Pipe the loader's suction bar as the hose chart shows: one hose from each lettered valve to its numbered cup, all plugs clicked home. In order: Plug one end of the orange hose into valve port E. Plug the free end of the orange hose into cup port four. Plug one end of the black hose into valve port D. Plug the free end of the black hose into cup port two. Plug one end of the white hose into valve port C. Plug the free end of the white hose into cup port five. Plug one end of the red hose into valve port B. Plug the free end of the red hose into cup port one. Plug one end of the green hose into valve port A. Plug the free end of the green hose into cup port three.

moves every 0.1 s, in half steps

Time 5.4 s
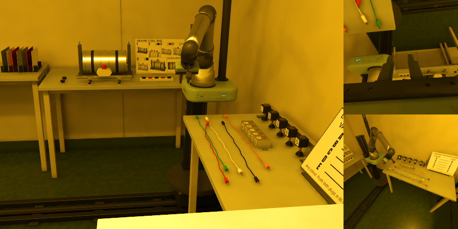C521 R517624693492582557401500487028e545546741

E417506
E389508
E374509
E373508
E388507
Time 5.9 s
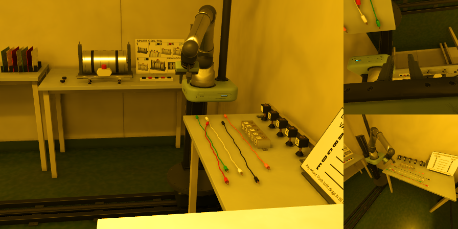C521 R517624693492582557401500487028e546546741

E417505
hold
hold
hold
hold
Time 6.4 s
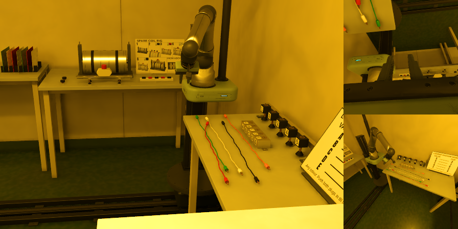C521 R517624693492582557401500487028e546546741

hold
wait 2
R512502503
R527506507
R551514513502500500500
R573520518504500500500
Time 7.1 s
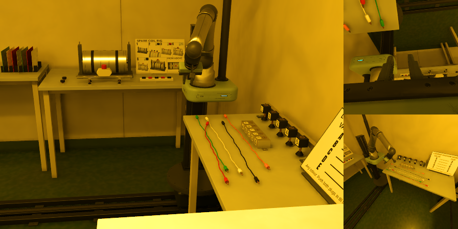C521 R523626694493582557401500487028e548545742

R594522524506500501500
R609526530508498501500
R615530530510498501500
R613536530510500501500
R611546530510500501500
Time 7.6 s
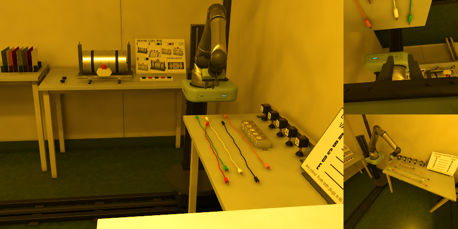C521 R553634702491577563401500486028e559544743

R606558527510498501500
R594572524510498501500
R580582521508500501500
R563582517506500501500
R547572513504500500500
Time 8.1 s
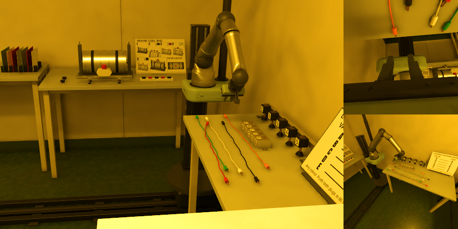C521 R577654708489571569401499484028e571554735

R529550507
R516530504
R508514501
R502504500
hold
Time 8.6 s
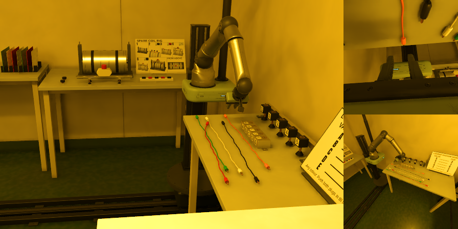C521 R582662709489571570401500485028e573559732

hold
R500500500
hold
R500504504
R497510510
R492520521
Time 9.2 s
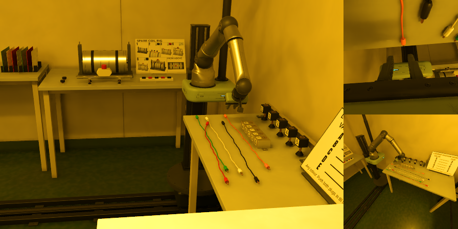C521 R581664711489571570401500485028e573558732

R486534533
R486546539500498500500
R486552541
R488548535
R494538521
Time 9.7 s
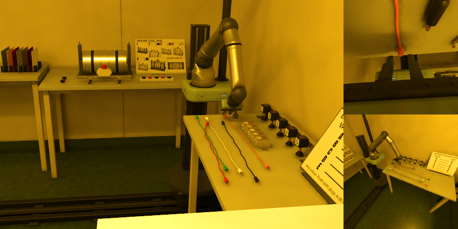C521 R577676721488570570401500484028e573560731

R497526512
R499514506
R500506502
hold
hold
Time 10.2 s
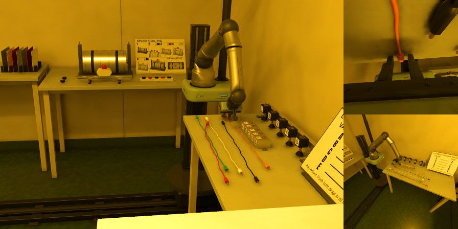C521 R577679722488571570401500484028e574562730

R500500500500500500472
hold
hold
hold
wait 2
R502488500
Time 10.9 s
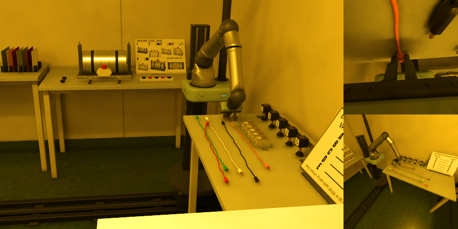C521 R577679722488570570401500484013e574562730

R506474503
R514454505496500498500
R523438508490500495500
R539432512469498489500
R553436512450498483500
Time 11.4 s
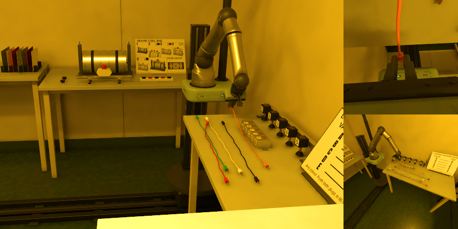C521 R584664724493582556402503483013e572549742

R561442512440498480500
R563448513440496482500
R559456512447496484500
R551464511459498488500
R537474510477500492500
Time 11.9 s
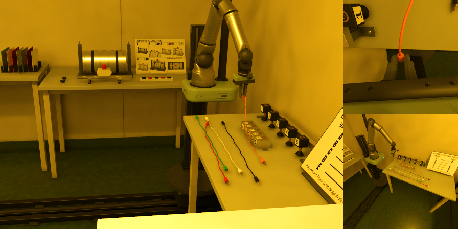C521 R600652727505599512403508477013e566529773

R525482509490500497500
R514492503
R504498500
hold
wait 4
R498500500
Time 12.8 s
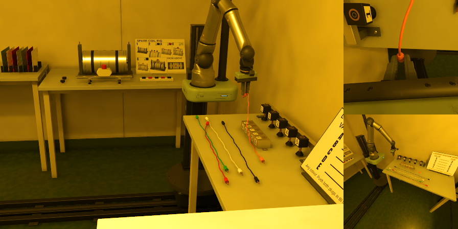C521 R602650728506599510403508477013e566528777

hold
hold
hold
R501500488
R501500474498500500500
R501498452494500499500
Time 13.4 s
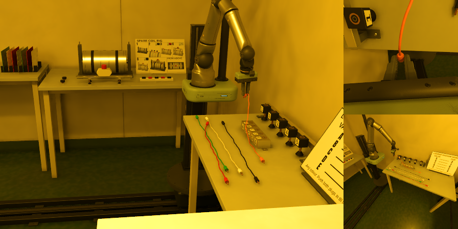C521 R602650725506599509403508477013e566528775

R504496428490502499500
R507496400478504498500
R507498378466504496500
R506496368458506498500
R506494364454508497500
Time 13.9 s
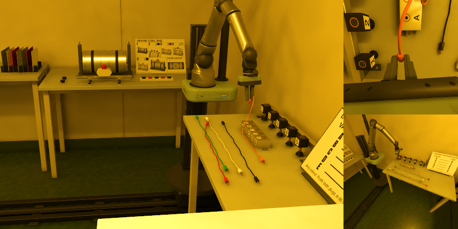C521 R603649697507599486402504479013e570532767

R508492364454506495500
R509492362454506495500
R509496362454508495500
R512498365454506495500
R516502367456506495500
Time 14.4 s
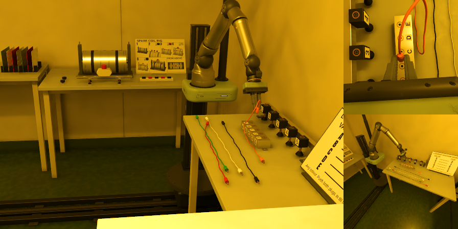C521 R605648663508586450401501484013e580541757

R517510373460506494500
R515532397472502495500
R510552425486500499500
R504552458
R503540486
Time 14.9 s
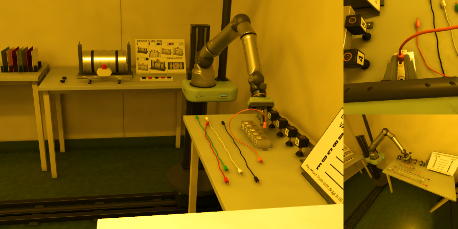C521 R609658634509571430401500487013e592557743

R500526500
R500516500
hold
hold
hold
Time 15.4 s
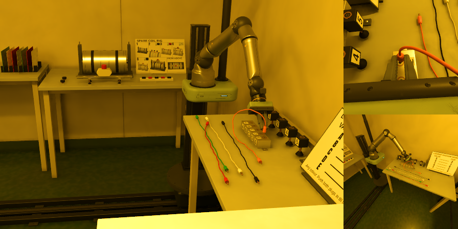C521 R608661634509571430401500487013e593559741

hold
hold
R502502500
R502504500
R504510498
R506514499
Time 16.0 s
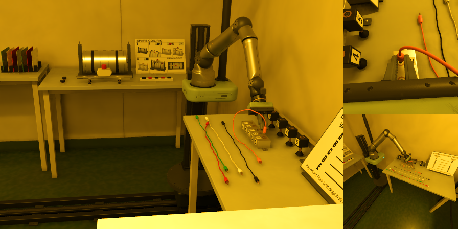C521 R609663634509571430401500487013e594560741

R504516498
R502516500
R500512500
R500506500
R500504500
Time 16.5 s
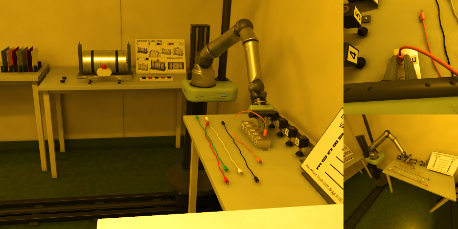C521 R610666634509571430401500487013e595562740

R500504500
hold
R500504500500500500500
hold
hold
R500506500
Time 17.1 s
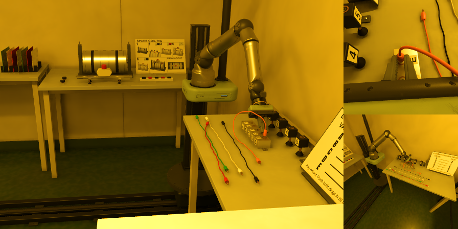C521 R610666634509571430401500487013e595562740

R500512500
R500522500
R500526500
R500526500
R500528500
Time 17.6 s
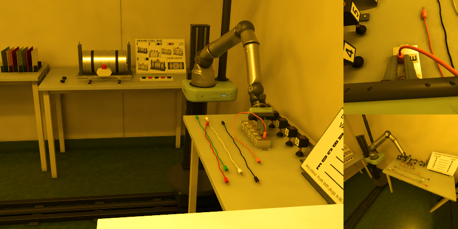C521 R610669634509569429401500487013e597564739

hold
hold
R500508500
R500498500
R500496500
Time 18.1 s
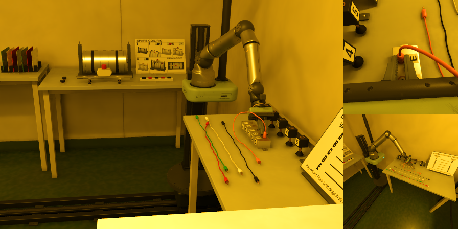C521 R610669634509571430401500487013e596564740

hold
hold
R500496500500500500515
hold
hold
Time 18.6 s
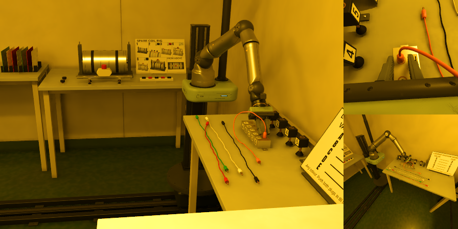C521 R609668634509571430401500487028e596564739

hold
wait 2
R499490512
R497474526
R493450548
R489430563500504496500
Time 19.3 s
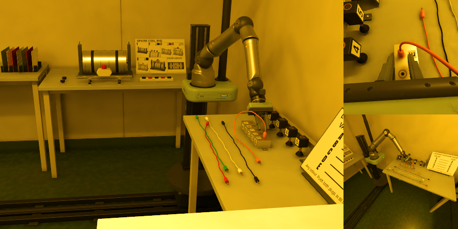C521 R609662640509571430401500487028e595557745

R492410559502520480500
R494404540504540462500
R495418510506554446500
R494438483507564436500
R488460461507568432500
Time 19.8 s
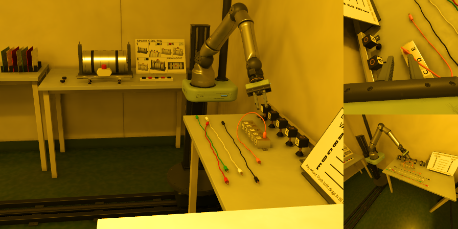C521 R607640647509570429411538526028e589543759

R487478448505566432500
R486490442505566432500
R484496440505564430500
R484502442505564430500
R482506440505564430500
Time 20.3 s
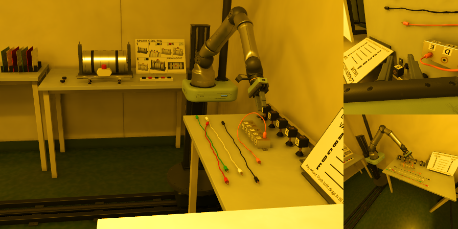C521 R602637631509568427484573566028e588548750

R488514442505564430500
R486520444503564430500
R487524448503562430500
R485530450506562428500
R487538454506562428500
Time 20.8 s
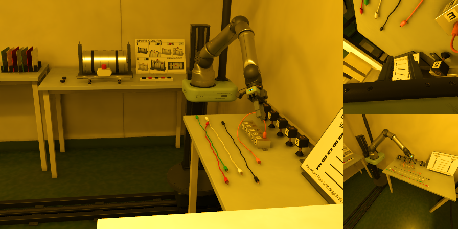C521 R599643616509566425569550552028e589560739

R490544459503562430500
R490556459503556434500
R490566461504546444500
R491558469504528466500
R498538482501510488500
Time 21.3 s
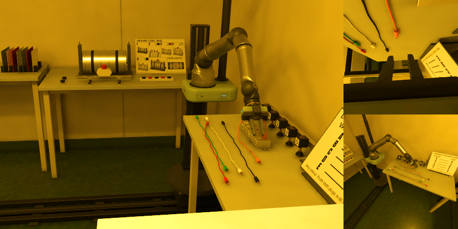C521 R596658606508564424599501512028e586573727

R499518492498502498500e472508483
hold
R498498500500500500500
hold
hold
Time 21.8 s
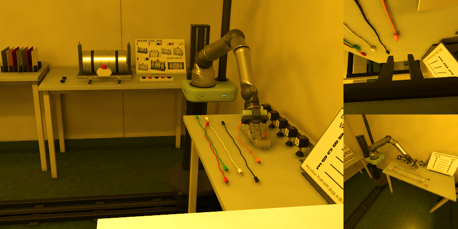C521 R596660605508563423599500511028e582574725

R499508494e510512497
R500518484e524528497
R497532472500504500500e539556488
R496544461500506500500e546580485
R499554456500504500500e534594479
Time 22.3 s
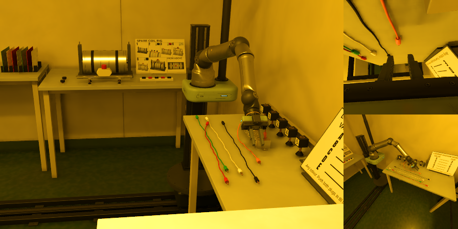C521 R595667599507564423600500508028e590586723

R498556458498504500500
R499546470
R500534482
R499520490
R499512494
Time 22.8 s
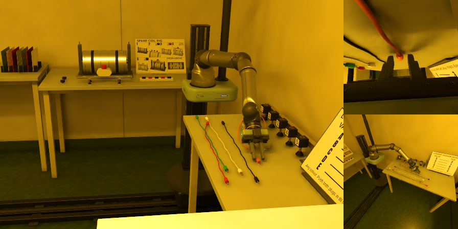C521 R595678592505563423600500507028e592603719

hold
hold
R500500500500500500472
hold
hold
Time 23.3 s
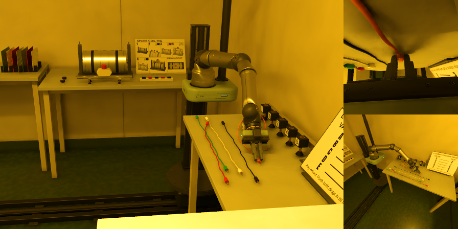C521 R595679591505563423600500507013e592603719

hold
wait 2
R500474504
R499448506
R499436506
R500446504
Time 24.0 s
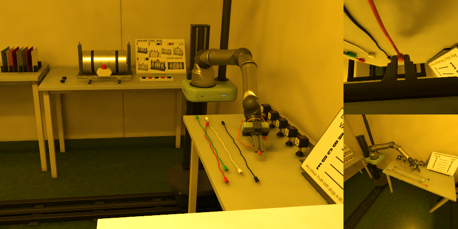C521 R595668592505563423600500507013e593597721

R500466502
R500488502
hold
hold
hold
hold
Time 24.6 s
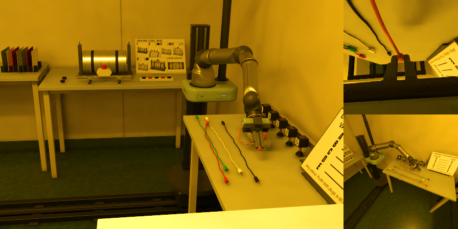C521 R595666593505563423600500507013e594594722

R502488502500498502500
R507474507501494506500
R513452511502482520500
R518436516500466536500
R518434520499450552500
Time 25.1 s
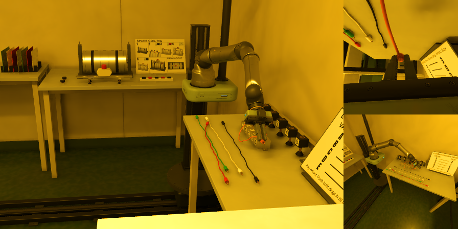C521 R597656595507564424597515521013e595587725

R520438520499440562500
R524446521499434566500
R528450525497432566500
R529454529497432566500
R533458532495430566500e498460522
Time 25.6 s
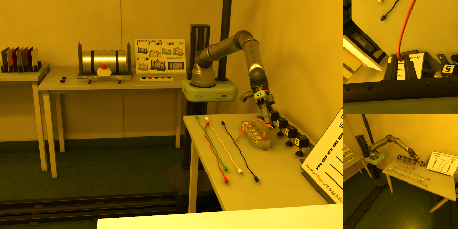C521 R604641602511568428541563566013e594574730

R537466534495428564500e497462524
R538470538493428562500
R542478541491428561500
R546484541491428561500
R546492543490426559500
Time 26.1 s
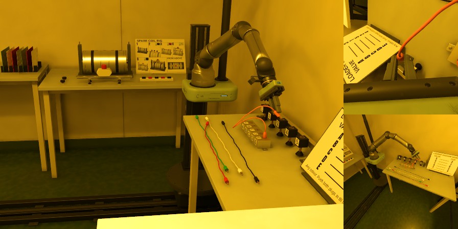C521 R615633612517572433452565558013e592564737

R546496545490426557500
R546500543488426557500
R548506543488424557500
R548510545486424555500
R547518547486426553500
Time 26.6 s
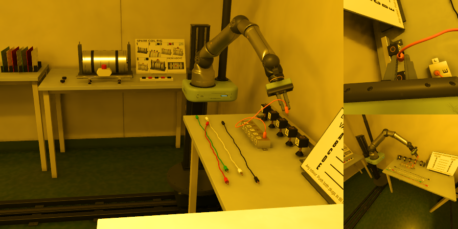C521 R628634625523576439403526496013e590557741

R553538550487438543500
R551558550491456529500
R535560534494476515500
R515548514
R506530505
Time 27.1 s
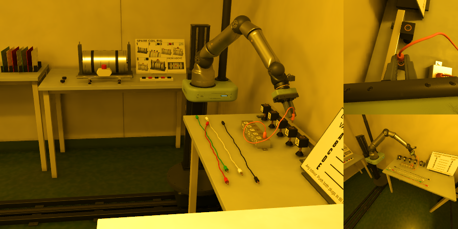C521 R639647634525577442408501461013e592558742

R502518502
hold
hold
R500498500
hold
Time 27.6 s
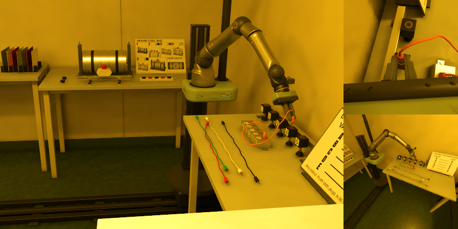C521 R639649635526577442408501461013e593559741

hold
hold
hold
hold
hold
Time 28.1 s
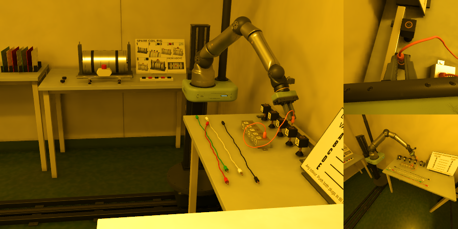C521 R639649635526577442408501461013e593559741

hold
hold
hold
R500504502
R500510502
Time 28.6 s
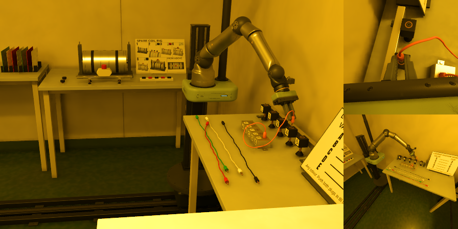C521 R639649635526577442408501461013e593559741

R500516500
R500518500
R500516500
R500512500
hold
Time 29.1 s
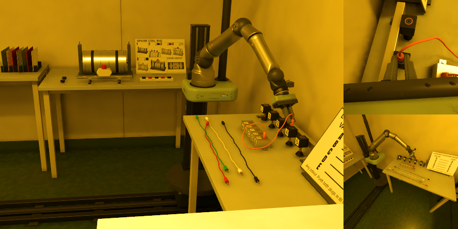C521 R639653635526577441408501461013e593561740

hold
hold
R500508502
R500512502
R500520502
R500528502
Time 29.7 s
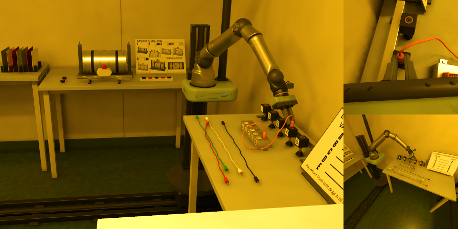C521 R639655635526577441408501461013e593562739

R500526502
R500528502
hold
hold
R500508502
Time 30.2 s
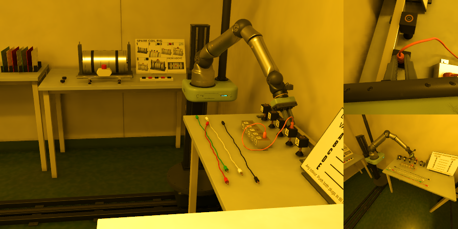C521 R639656635526576440408501461013e594562739

R500500502
R500496502
hold
hold
R500496502502500500515
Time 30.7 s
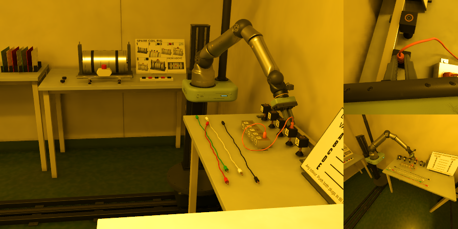C521 R639656635525577441408501461013e594562739

hold
R500498502500500500500
hold
hold
hold
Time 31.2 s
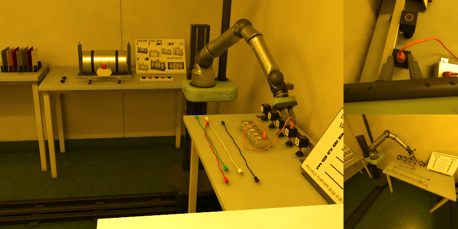C521 R639656635525577442408501461028e594562739

R495488508
R492474517
R484452535
R475434550502500500500
R457424562512500503500
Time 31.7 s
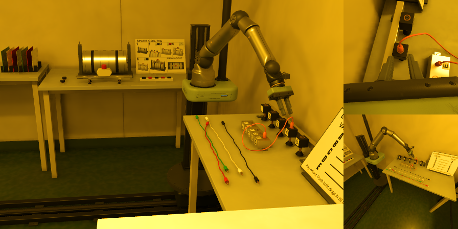C521 R634644644525578443408501461028e590552747

R439428566527502507500
R423448560545504511500
R414468555559506514500
R402490556565510517500
R391504561565512517500
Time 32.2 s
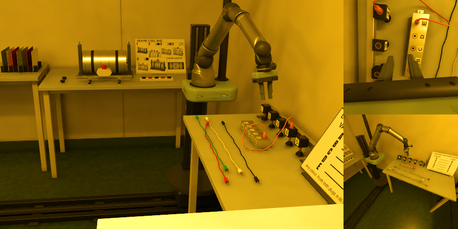C521 R611634661513598484405507469028e579543751

R385518564559512516500e481516470
R385530562555512514500e483520468
R393542561557514514500
R402554556563512517500
R421562548566510519500
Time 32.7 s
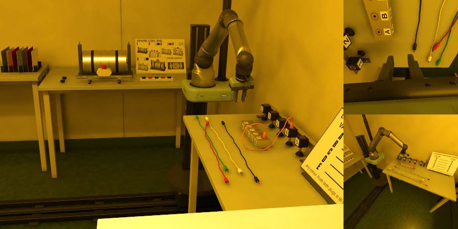C521 R583644678500593538401507484028e574551740

R437564540564508519500
R450572533556504518500
R459574526543502513500
R472558517523500506500
R485536508508500503500
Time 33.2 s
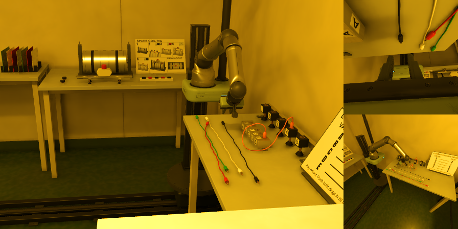C521 R572661685493571570401501489028e573573722

R494516503
R498506500
hold
hold
hold
R499506506
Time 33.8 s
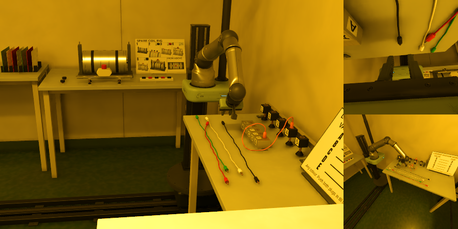C521 R571663685492571570401500489028e573575722

R499516514
R497528524
R499540532500502500500
R498548536
R498550534
